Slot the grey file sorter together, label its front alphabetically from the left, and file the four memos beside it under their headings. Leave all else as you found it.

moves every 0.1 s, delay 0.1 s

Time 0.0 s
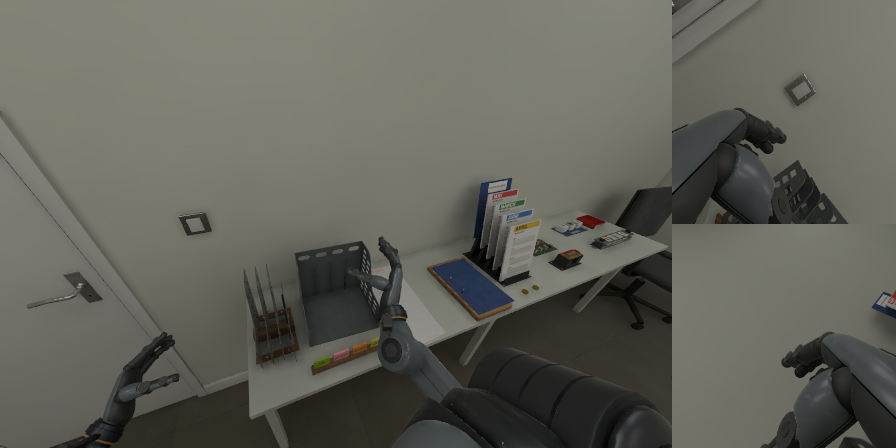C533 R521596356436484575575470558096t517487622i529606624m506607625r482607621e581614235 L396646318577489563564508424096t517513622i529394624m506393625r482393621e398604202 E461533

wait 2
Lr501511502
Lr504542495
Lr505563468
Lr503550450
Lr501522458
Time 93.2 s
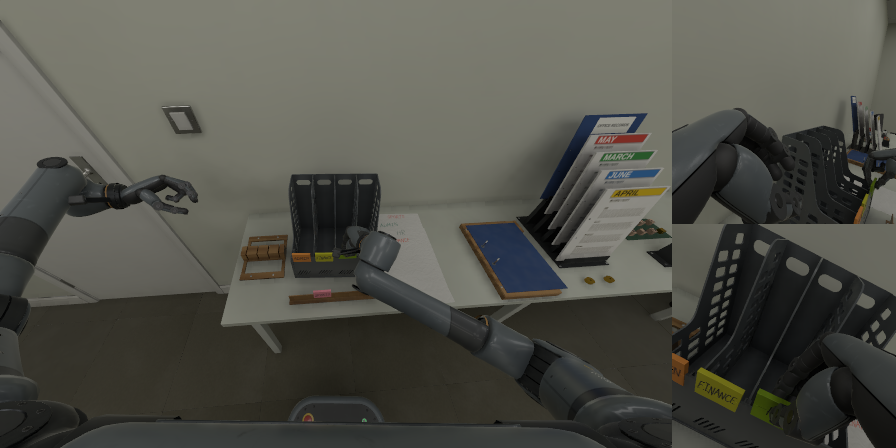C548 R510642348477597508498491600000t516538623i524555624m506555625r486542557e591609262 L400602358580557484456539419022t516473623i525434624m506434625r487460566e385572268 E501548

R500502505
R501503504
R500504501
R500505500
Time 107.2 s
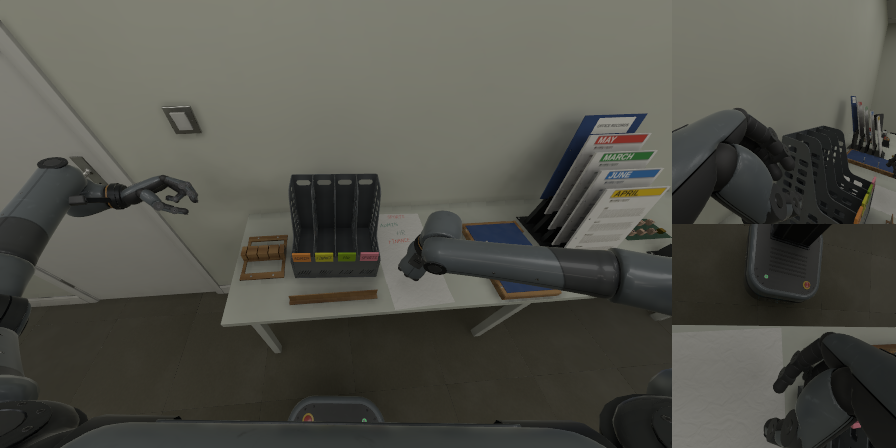C548 R563646338524574563454566440015t516525623i525568625m506544575r487540567e620559271 L400602358580557484456539419022t516473623i525434624m506434625r487460566e385572268 E501548

R518519494493460491500
R517521492493461493500
R515522492493463495500
R511527496495474496500
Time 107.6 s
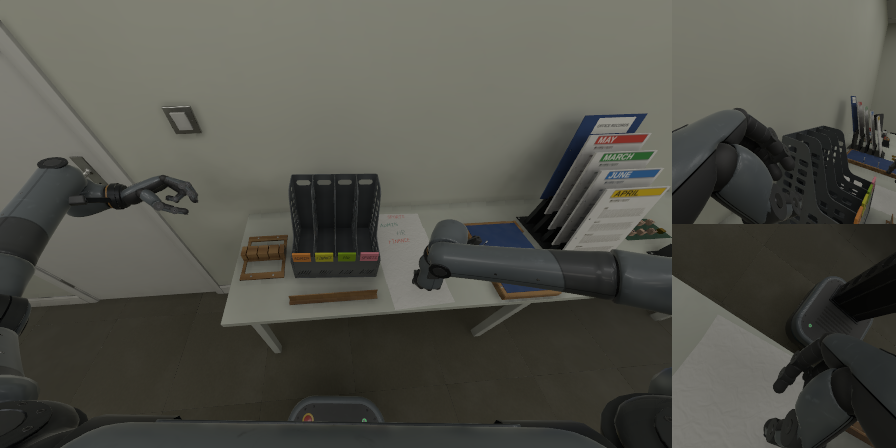C548 R570655335495579561503561421015t516524623i525568625m506544575r487541567e620558271 L400602358580557484456539419022t516473623i525434624m506434625r487460566e385572268 E501548

R505532501497486498500
R502535505498494499500
R500534507
R499526505
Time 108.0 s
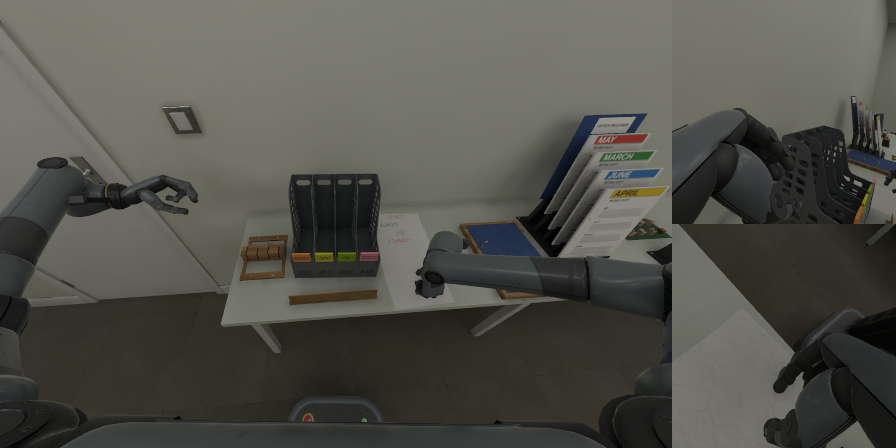C548 R572669336486582555521557421015t517524623i525568625m506544575r487541567e617564274 L400602358580557484456539419022t516473623i525434624m506434625r487460566e385572268 E501548

R500516502
R500507501
hold
hold
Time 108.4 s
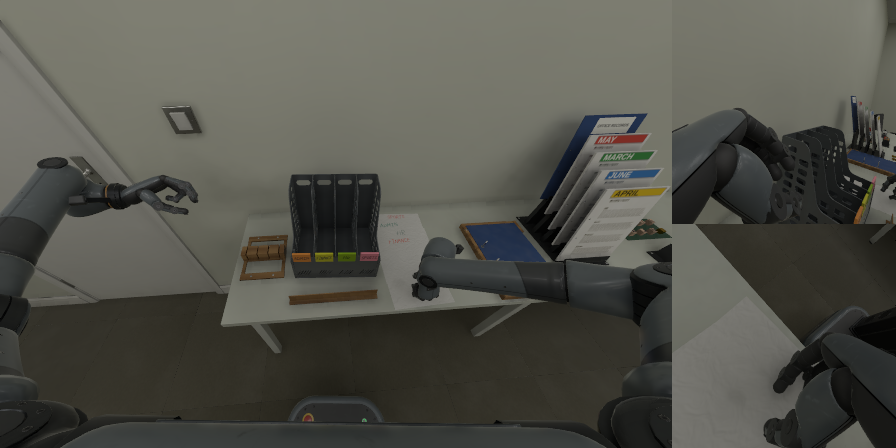C548 R572675337486582555521557421015t517524623i525568625m506544575r487541567e614569276 L400602358580557484456539419022t516473623i525434624m506434625r487460566e385572268 E501548

hold
R501505500
R501510499
R501509498
R501506497
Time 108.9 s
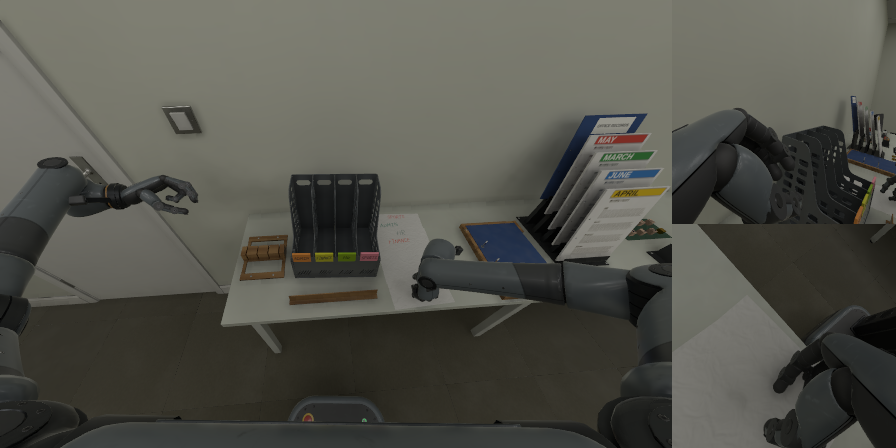C548 R572677337486582555521557421015t517524623i525568625m506544575r487541567e614570276 L400602358580557484456539419022t516473623i525434624m506434625r487460566e385572268 E501548

R502503487
R503502475e510493489
R504501469i500505501
R505500470i500506501
